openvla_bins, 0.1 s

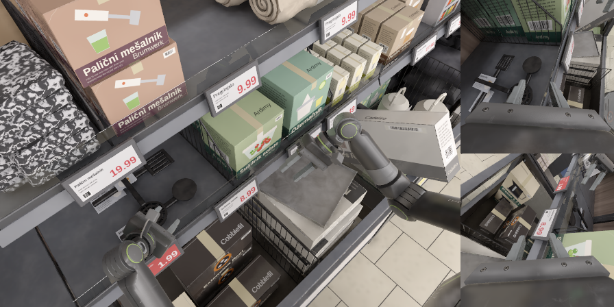R 179 57 997, -67 63 39, -73 -50 -46, 50. L -171 171 895, 25 -25 93, 82 57 -7, 50. Camera 2039, -6 -58 -81

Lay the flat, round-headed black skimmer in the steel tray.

124 129 122 120 135 134 116 122 124 130 127 125 108 115
